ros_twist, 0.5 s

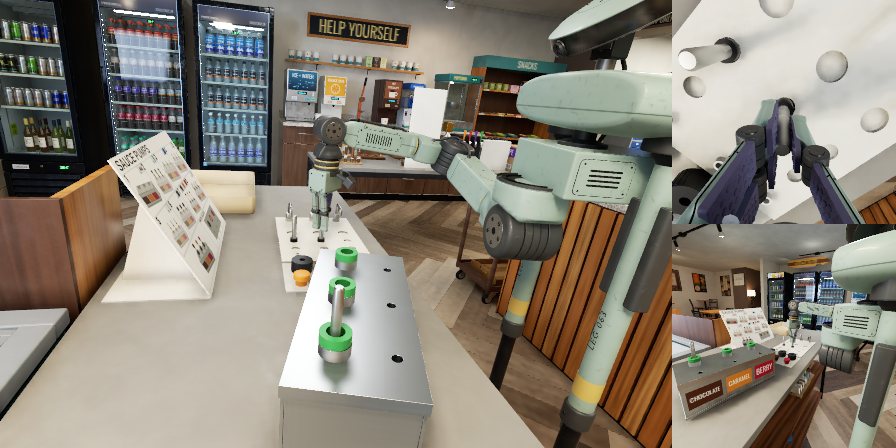R 623 -254 62, 0 0 -100, -52 -86 0, 9. Base. Camera 607 688 397, -2 -94 -34, -100 -1 8

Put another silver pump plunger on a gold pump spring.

twist: {linear: {x: 0.000, y: -0.001, z: 0.049}, angular: {x: 0.00, y: 0.00, z: 0.00}}
gripper: {position: 0.000}
cmd_vel: {linear: {x: 0.000, y: 0.000}, angular: {z: 0.000}}
